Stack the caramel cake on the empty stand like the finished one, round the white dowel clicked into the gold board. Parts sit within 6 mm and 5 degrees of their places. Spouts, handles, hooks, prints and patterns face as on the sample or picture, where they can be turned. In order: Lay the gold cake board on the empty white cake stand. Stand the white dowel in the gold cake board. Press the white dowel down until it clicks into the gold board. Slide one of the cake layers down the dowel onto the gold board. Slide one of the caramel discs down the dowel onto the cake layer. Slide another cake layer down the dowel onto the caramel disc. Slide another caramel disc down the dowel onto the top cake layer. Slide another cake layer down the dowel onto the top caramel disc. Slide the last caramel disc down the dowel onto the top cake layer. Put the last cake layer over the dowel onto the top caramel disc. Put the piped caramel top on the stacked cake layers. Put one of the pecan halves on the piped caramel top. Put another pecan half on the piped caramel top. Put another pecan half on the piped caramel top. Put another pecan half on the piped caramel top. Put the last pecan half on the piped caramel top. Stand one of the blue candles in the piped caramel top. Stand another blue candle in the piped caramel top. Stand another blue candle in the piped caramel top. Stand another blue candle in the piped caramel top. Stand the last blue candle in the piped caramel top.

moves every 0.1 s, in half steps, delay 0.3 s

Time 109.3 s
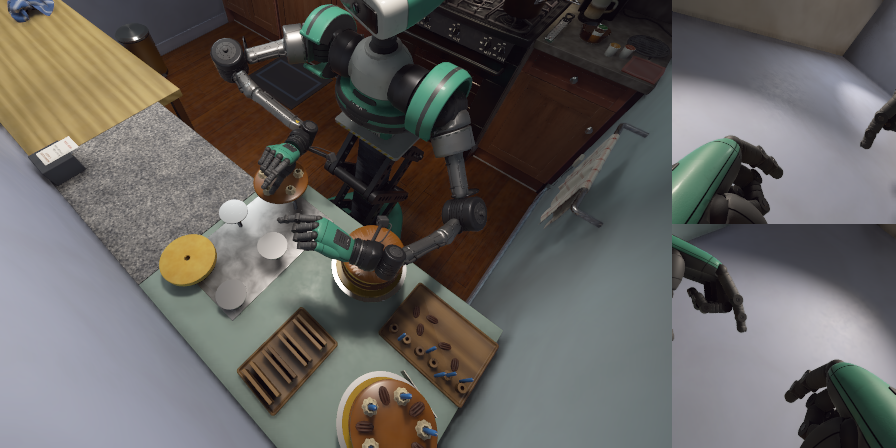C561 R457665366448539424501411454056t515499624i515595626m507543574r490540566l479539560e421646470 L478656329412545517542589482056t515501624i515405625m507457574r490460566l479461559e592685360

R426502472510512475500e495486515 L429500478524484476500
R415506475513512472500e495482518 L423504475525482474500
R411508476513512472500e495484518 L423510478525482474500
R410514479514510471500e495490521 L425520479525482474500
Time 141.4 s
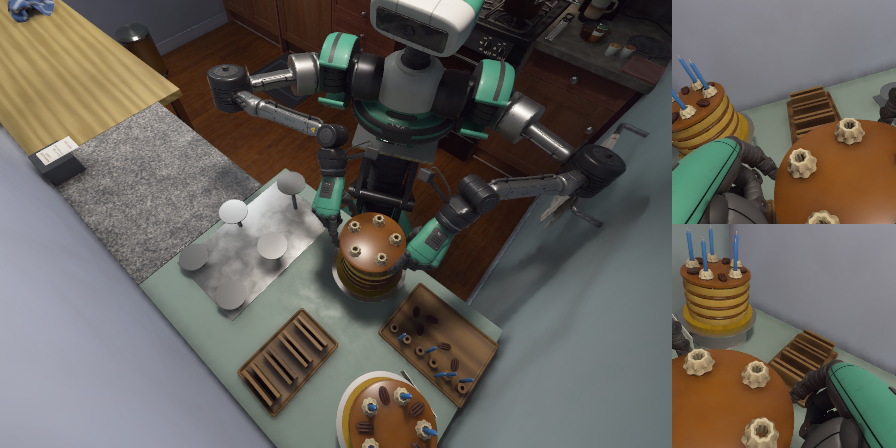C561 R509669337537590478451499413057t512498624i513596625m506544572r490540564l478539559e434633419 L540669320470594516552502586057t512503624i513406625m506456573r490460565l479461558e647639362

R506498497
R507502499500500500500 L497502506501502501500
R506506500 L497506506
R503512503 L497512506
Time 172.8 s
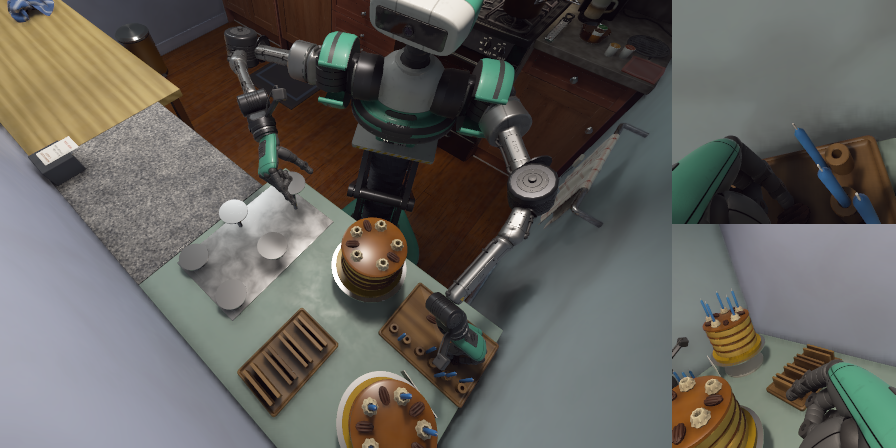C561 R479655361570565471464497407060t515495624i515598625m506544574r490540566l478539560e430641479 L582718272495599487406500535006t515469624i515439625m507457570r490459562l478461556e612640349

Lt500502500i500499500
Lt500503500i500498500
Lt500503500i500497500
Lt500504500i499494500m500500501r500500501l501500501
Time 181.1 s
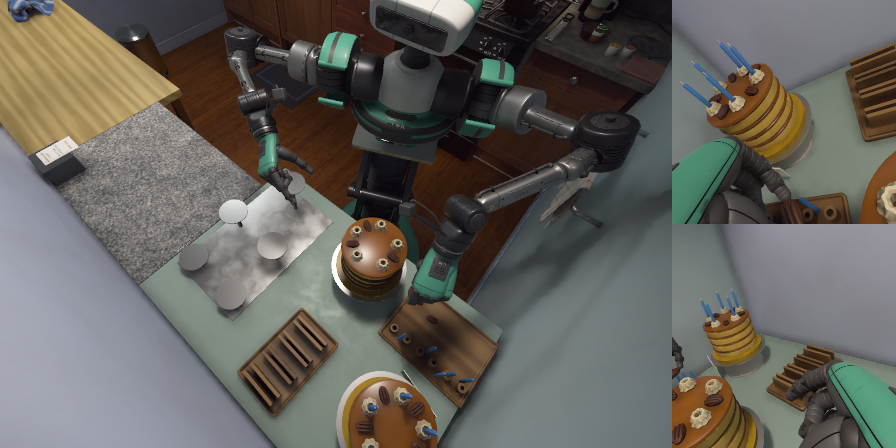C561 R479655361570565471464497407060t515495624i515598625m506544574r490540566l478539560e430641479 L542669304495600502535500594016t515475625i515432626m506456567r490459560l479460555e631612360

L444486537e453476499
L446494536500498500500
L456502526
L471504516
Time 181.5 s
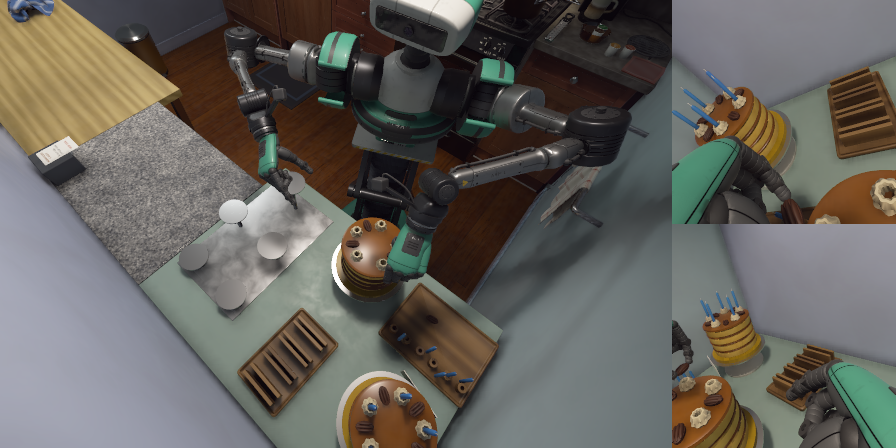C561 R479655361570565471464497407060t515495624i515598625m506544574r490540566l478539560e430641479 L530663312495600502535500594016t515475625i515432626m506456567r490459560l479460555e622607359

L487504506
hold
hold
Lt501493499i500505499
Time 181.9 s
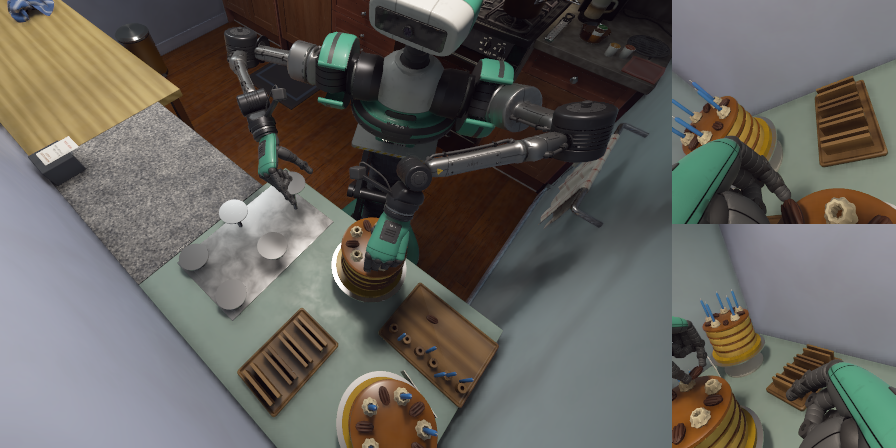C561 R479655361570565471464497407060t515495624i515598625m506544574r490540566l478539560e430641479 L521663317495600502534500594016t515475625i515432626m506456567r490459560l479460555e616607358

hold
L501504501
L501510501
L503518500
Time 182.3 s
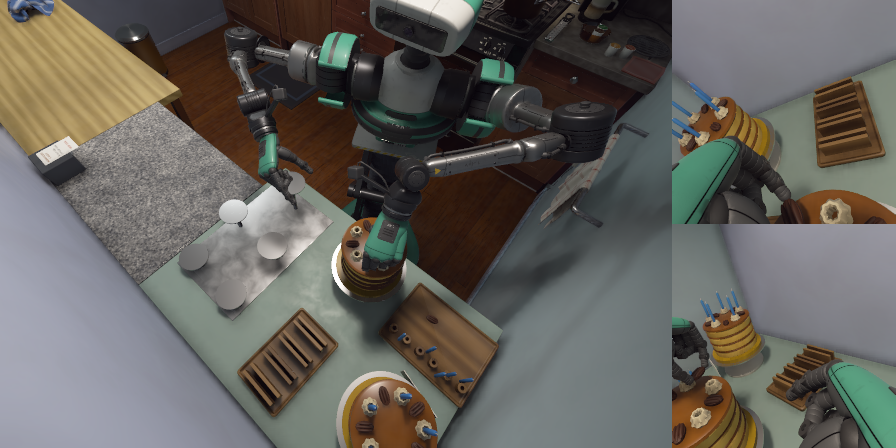C561 R479655361570565471464497407060t515495624i515598625m506544574r490540566l478539560e430641479 L521663317495600502534500594016t515475625i515432626m506456567r490459560l479460555e616607358

L500524500t501495499i501505499
L500522500t500498500i500502500
L500516500t500501500i500499500
L500508500t500501500i500499500
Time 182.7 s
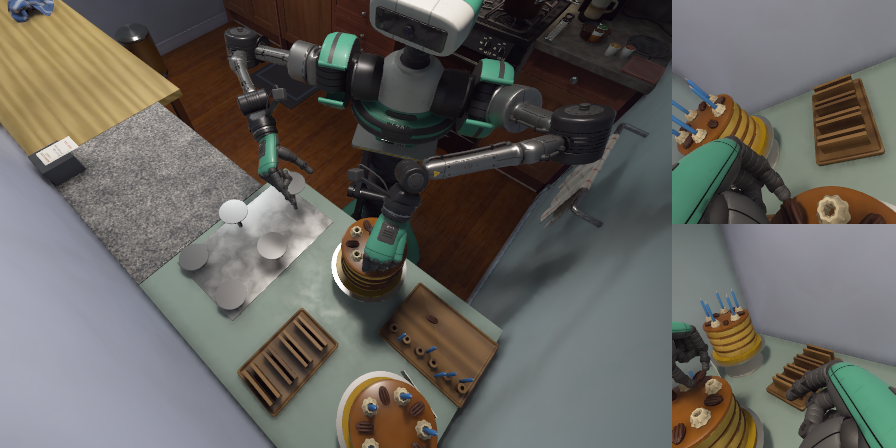C561 R479655361570565471464497407060t515495624i515598625m506544574r490540566l478539560e430641479 L522667317495600502534500594016t515475625i515431626m506456567r490459560l479460555e616608358

Lt500502500i500498500
Lt500502500i500498500
Lt500505500i500495500m500500501r500500501l500500501
Lt500506500i500495500m500501503r500501503l500500502
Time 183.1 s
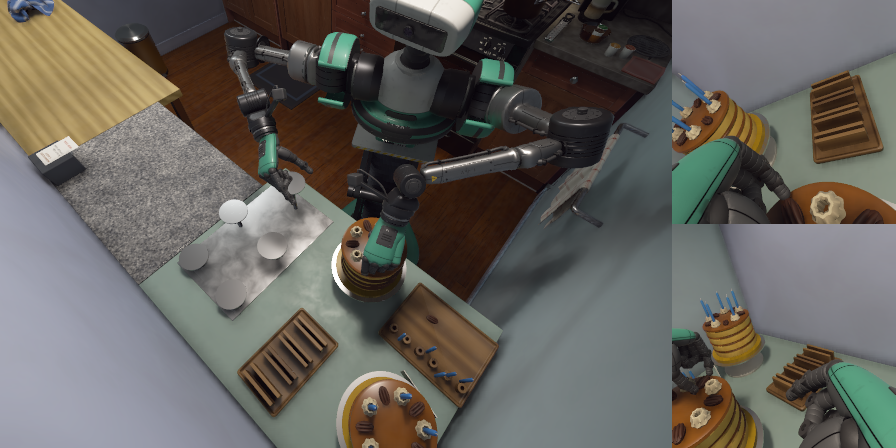C561 R479655361570565471464497407060t515495624i515598625m506544574r490540566l478539560e430641479 L521669317495600502534500594019t515477625i515429626m506456567r490459560l479460555e616609357

Lm500501505r500501505
Lt500502499m500501505l500500502
Ll500500502
L501492501m500500502r500500502
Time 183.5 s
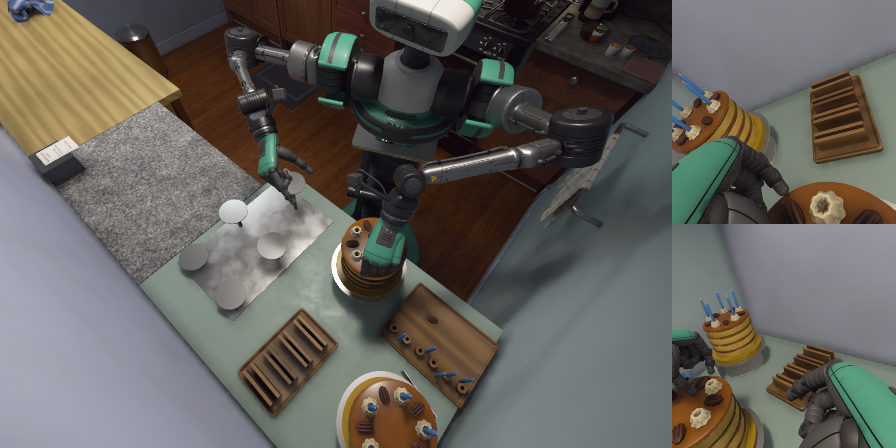C561 R479655361570565471464497407060t515495624i515598625m506544574r490540566l478539560e430641479 L521669317495600502534500594027t515482625i515424626m506457570r490460563l478460556e616609357

L501480501
L503468497500504500500l500501501
L505460493500514500500e512490508
L511464488499524499500
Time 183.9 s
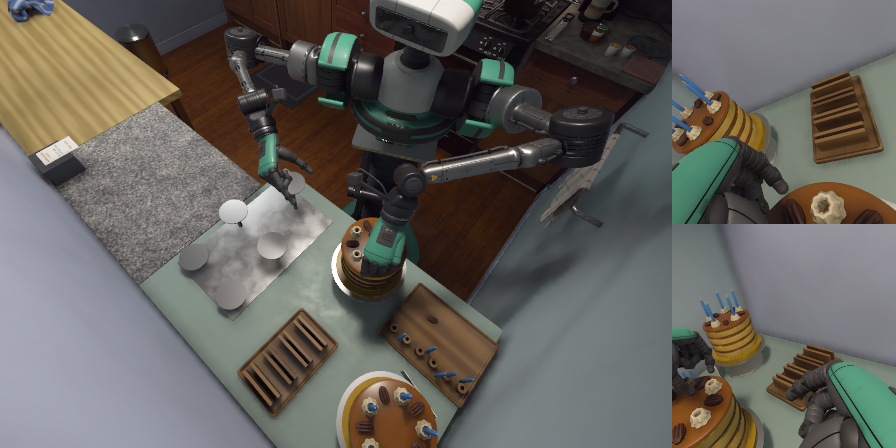C561 R479655361570565471464497407060t515495624i515598625m506544574r490540566l478539560e430641479 L521667317495600502534500594027t515482624i515424626m506457574r490460566l478460558e616608357

L518474484499534499500l501500501
L524486481500538500500
L531494480500540500500
L535504479499540499500
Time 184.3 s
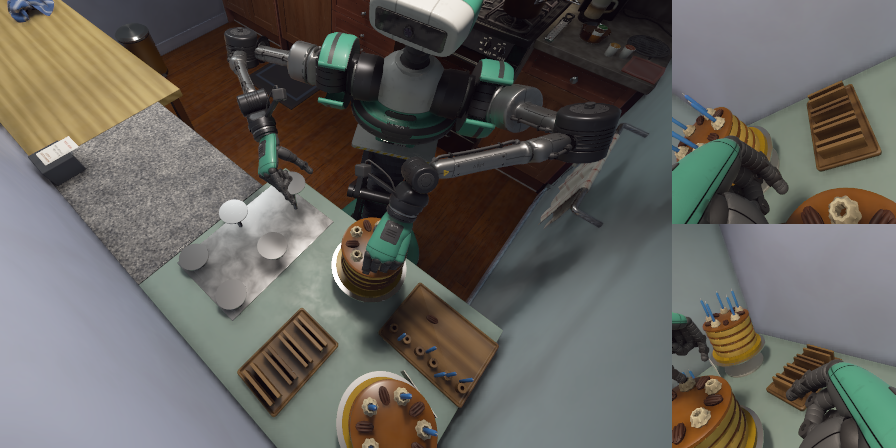C561 R479655362570565471464497407060t515495624i515598625m506544574r490540566l478539560e430641479 L523660315496600502548500588027t515482624i515424626m506457574r490460566l478461559e620608358

L538512479497542500500
L544522480500542500500
L546530480500540500500e537534502
L551538478497540500500
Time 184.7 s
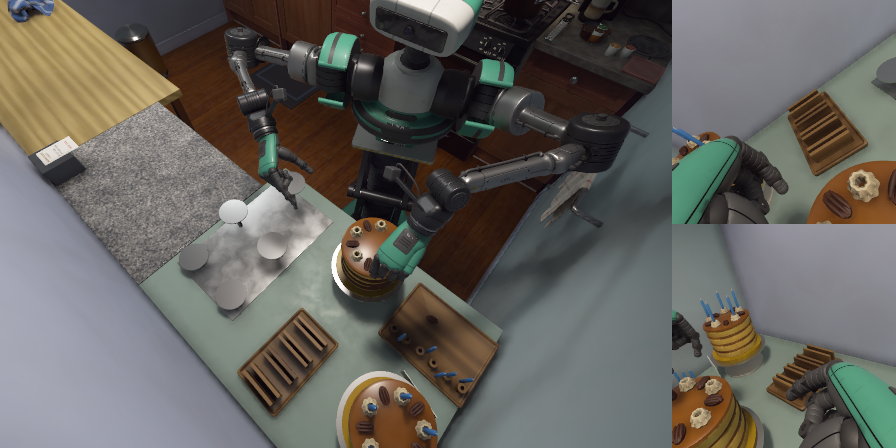C561 R479655361570565471464497407060t515495624i515598625m506544574r490540566l478539560e430641479 L530661311497600502571500570027t515482624i515424626m506457574r490460566l479461560e629615358

L551542478497540500500
L553550479499540499500
L553554479499542499500
L555558480497542500500
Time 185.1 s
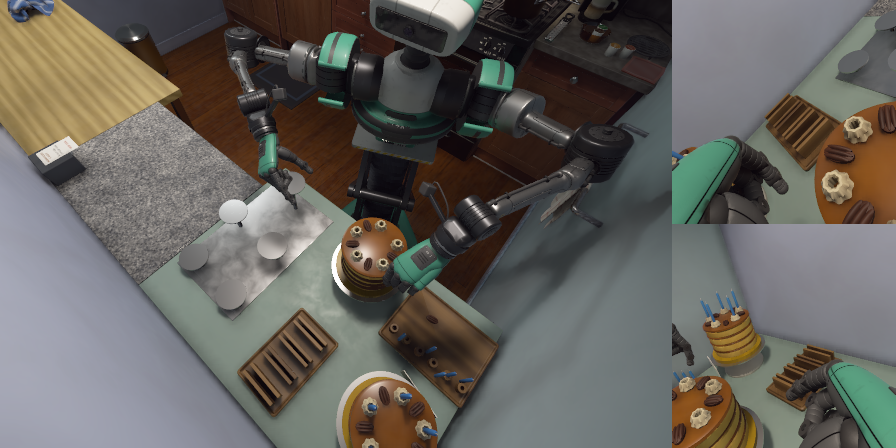C561 R479655361570565471464497407060t515495624i515598625m506544574r490540566l478539560e430641479 L540668307498600502588501547027t515482624i515424626m506457574r490460566l479461560e636623358

L555560480497540500500
L553564481497540500500
L552564483499542499500
L548566484499542499500e492532494
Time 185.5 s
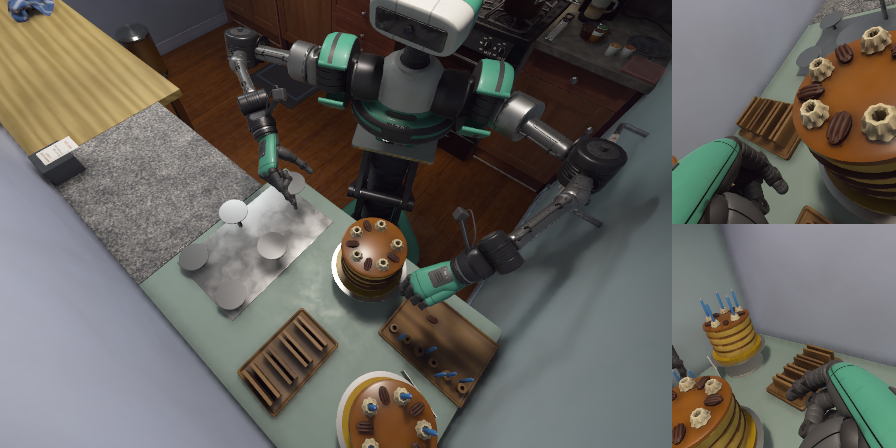C561 R479655361570565471464497407060t515495624i515598625m506544574r490540566l478539560e430641479 L552680302499600501598501519027t515482624i515424626m506457574r490460566l479461560e640633358

L543564485497540500500e486528491
L539564486497540500500e479528489
L536560489497540500500
L530558492499542499500
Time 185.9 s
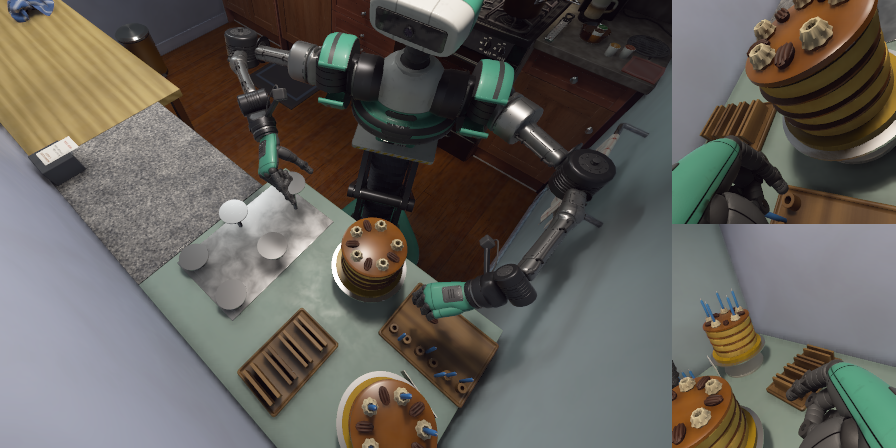C561 R479656361570565471464497407060t515495624i515598625m506544574r490540566l478539560e430642479 L562694299499600501600501490027t515482624i515424626m506457574r490460566l479461560e639640357

L525554491499542499500
L516544494497536500500
L510532496497528500500
L507518499499518499500
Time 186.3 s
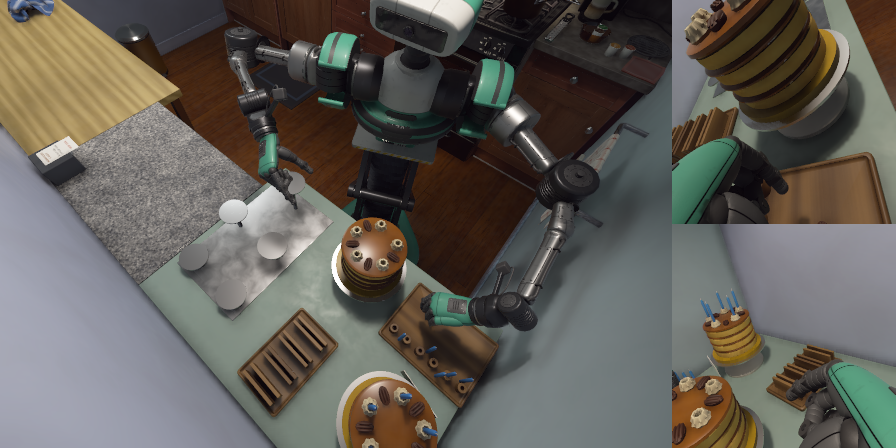C561 R479655362570565471464497407060t515495624i515598625m506544574r490540566l478539560e430641479 L568705297499600500592501461027t515482624i515424626m506457574r490460566l479461560e632646354

hold
hold
hold
L499508499
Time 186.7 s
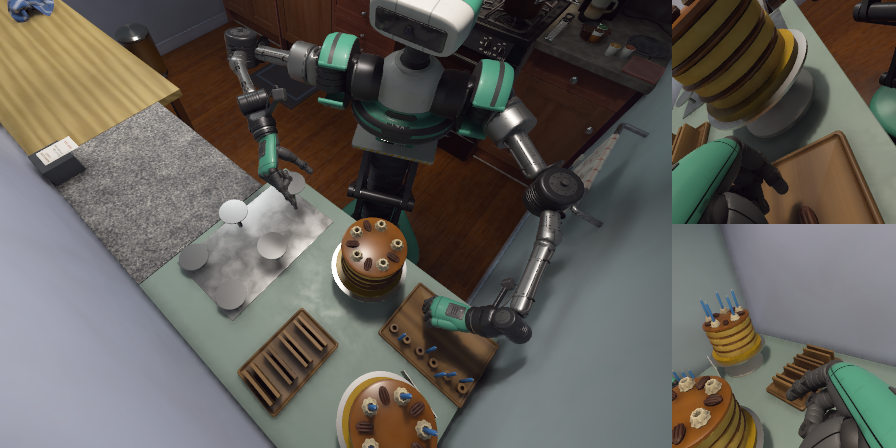C561 R479655361570565471464497407060t515495624i515598625m506544574r490540566l478539560e430641479 L570710296499600499586500449027t515482624i515424626m506457574r490460566l479461560e628649353

L499520499500502500500
L499530499
L500534500t500498500i500505499
L500528500t500492500i500507499
L499516501t500489501
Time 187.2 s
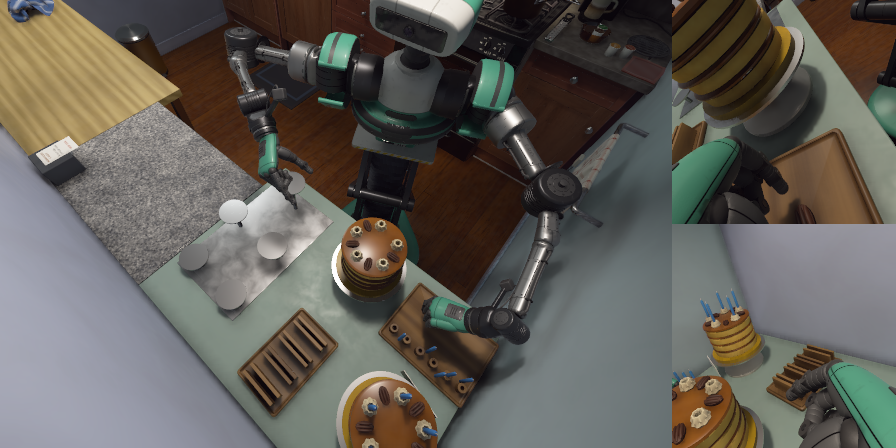C561 R479655361570565471464497407060t515495624i515598625m506544574r490540566l478539560e430641479 L570713296499600499585500448027t515482624i515424626m506457574r490460566l479461560e626650353

L499506501t500495500i500504500
Lt500497500i500504500
Li500502500
Lt500495499i500504499m500500498r500500498l500500498
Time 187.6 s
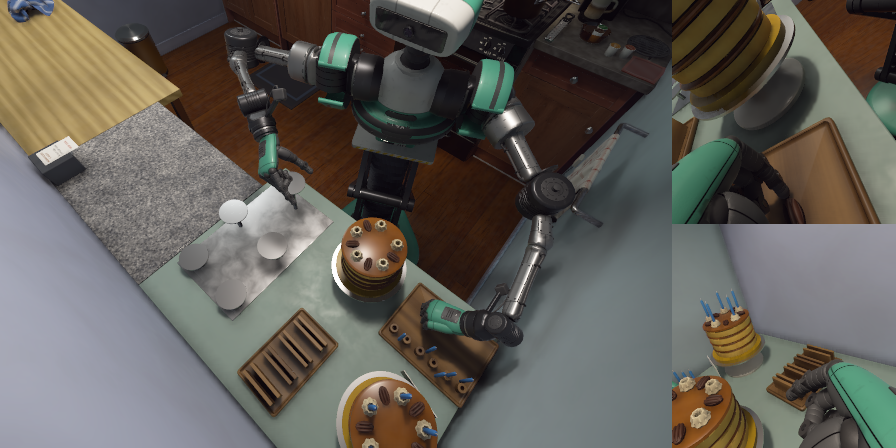C561 R479655361570565471464497407060t515495624i515598625m506544574r490540566l478539560e430641479 L569718296499600499585500448018t515476625i515429625m506457574r490460566l479461560e625652353

Lm500500497r500500497
Lt501494499i501505499m500500497l500500497
L501498499m500500497r500500497
L500492500m500500497r500500497l500500498
L500488500
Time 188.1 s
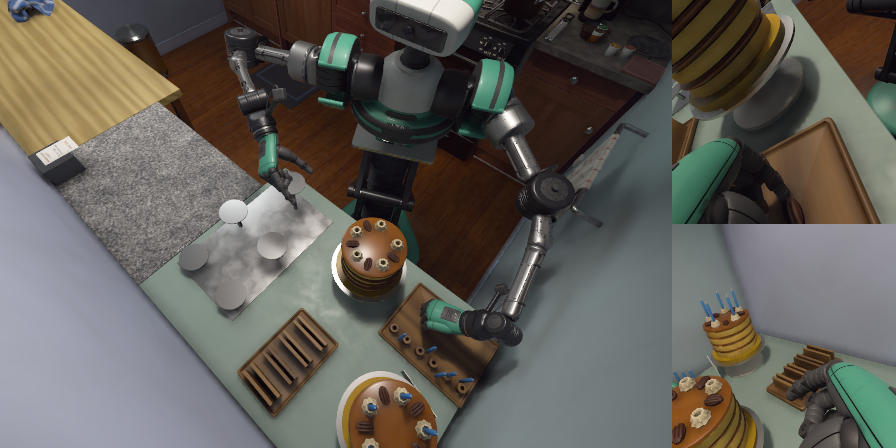C561 R479655362570565471464497407060t515495624i515598625m506544574r490540566l478539560e430641479 L569718296499600499585500448016t515475624i515430625m506457571r490460564l479461558e625652353

L501486501t500495499m500499498r500499498l500499498e504488499
Le501490499
hold
hold
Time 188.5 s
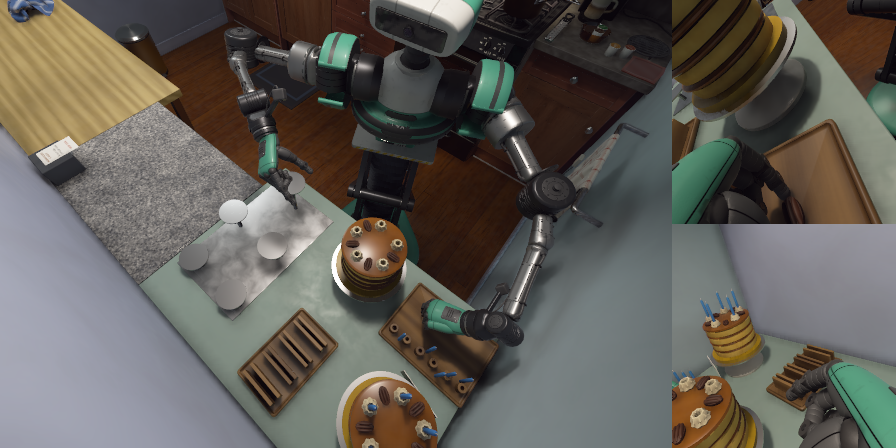C561 R479655361570565471464497407060t515495624i515598625m506544574r490540566l478539560e430641479 L570716296499600499585500448016t515474624i516430625m506457568r490460561l478460555e626651353

hold
L500490500
L499476501
L497450508499492501500
L495430518501482501500
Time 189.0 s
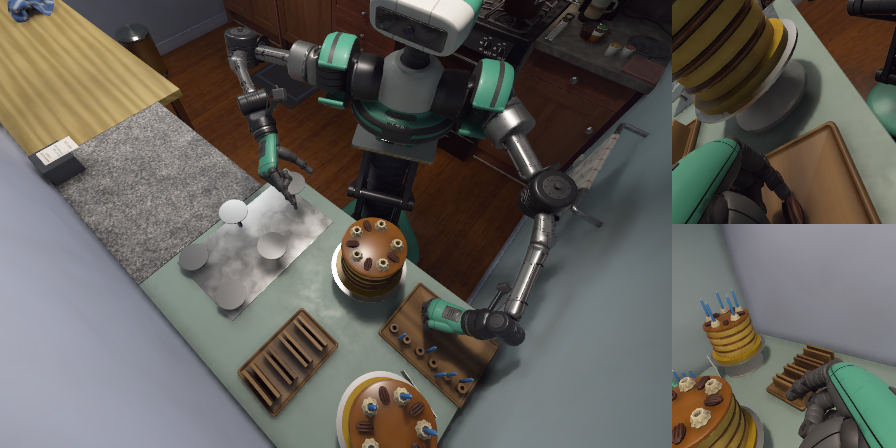C561 R479655361570565471464497407060t515495624i515598625m506544574r490540566l478539560e430641479 L570716296499600499585500448016t515474624i516430625m506456567r490459560l478460554e626650353

L490410528501470501500e563458522
L483402537500462500500e567452526
L476398546500460500500e562450530
L471402551500460500500
